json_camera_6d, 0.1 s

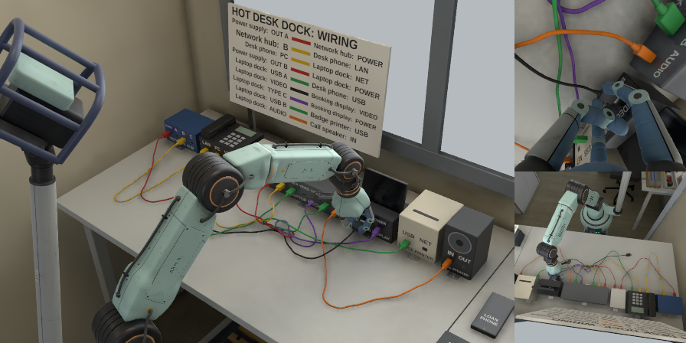R 256 144 1729, 22 67 71, 64 -65 41, 24, tips 0 28 102, 16 4 148, -15 3 148. Base. Camera 1179, -7 -81 -58
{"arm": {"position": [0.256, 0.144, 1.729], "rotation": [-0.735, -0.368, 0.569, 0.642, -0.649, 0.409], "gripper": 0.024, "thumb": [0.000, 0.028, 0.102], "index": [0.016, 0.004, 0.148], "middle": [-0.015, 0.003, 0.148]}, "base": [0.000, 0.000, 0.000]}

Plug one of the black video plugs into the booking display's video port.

{"arm": {"position": [0.258, 0.145, 1.730], "rotation": [-0.769, -0.344, 0.538, 0.603, -0.669, 0.434], "gripper": 0.009, "thumb": [0.000, 0.028, 0.102], "index": [-0.008, 0.003, 0.136], "middle": [0.010, 0.002, 0.136]}, "base": [0.000, 0.000, 0.000]}
